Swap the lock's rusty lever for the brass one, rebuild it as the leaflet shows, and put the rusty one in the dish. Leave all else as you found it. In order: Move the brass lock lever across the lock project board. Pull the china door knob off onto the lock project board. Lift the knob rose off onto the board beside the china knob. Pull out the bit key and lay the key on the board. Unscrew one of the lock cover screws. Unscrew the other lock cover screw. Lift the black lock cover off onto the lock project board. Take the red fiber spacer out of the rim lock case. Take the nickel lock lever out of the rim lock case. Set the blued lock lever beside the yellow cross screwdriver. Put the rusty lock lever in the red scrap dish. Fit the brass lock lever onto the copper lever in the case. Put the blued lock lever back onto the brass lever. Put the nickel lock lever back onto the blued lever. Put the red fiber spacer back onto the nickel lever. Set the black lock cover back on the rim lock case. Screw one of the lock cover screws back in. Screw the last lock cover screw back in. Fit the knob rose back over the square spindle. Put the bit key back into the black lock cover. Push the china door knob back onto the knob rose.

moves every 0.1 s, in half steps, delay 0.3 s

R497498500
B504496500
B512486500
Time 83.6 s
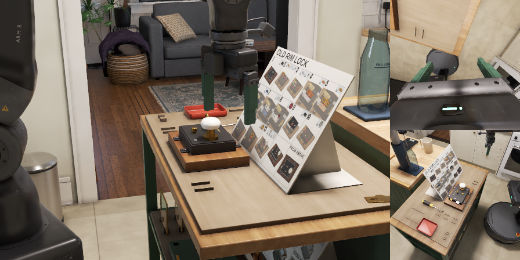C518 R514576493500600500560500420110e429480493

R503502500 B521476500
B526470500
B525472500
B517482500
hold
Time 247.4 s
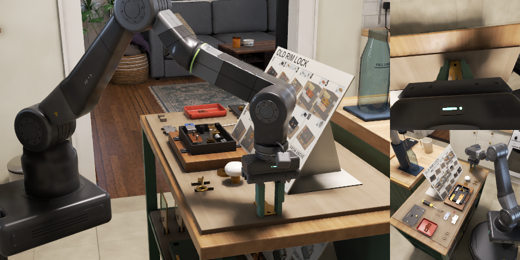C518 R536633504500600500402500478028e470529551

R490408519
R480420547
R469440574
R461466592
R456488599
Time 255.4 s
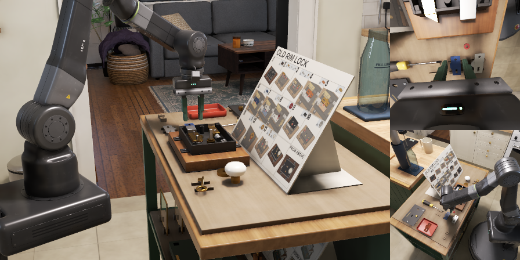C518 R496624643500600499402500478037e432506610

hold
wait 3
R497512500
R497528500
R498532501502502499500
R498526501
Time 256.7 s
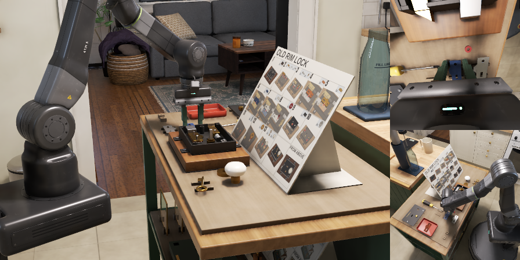C518 R495631643500600500402500479037e436508613

R499498498500500500493
hold
hold
R499498498500500500493
hold
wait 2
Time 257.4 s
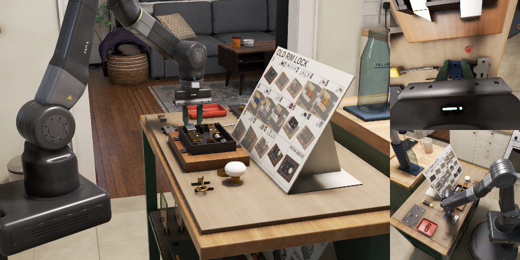C518 R495632643500600500402500479028e436508613

R498500501500500500493
R498500501500500500504
R499498498
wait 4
R499478498
R499454498
R498432489
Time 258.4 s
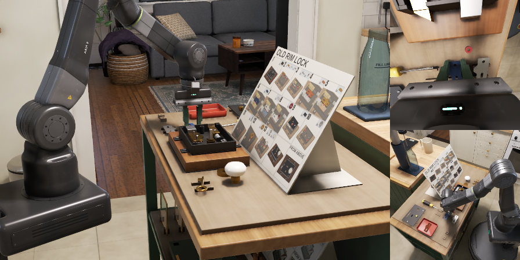C518 R495631643500600500402500479028e436508613

R501424473
R504434446
R507454420
R507476404
R508492398
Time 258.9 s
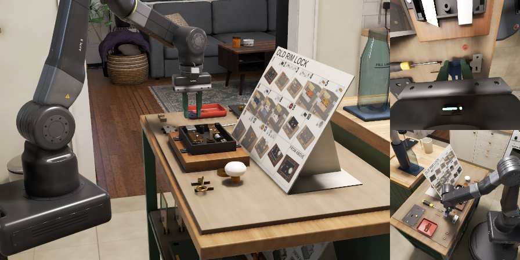C518 R496617639500600500402500479028e428503604

R508500398
R508500398
R506504400499498498500
R507512407
R506520434
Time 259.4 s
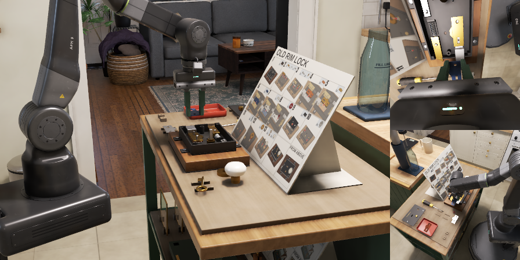C518 R498612612500600500402500479028e424500593

R503524463
R500518484
hold
R500500500500500500500
hold
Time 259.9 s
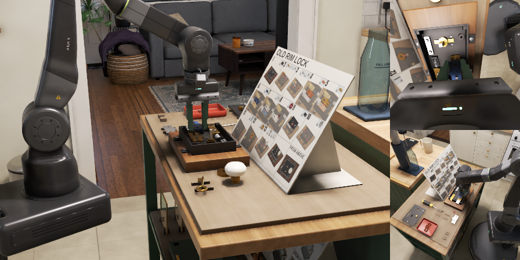C518 R499617594500600500402500478028e427501590

hold
R497498500
hold
hold
hold
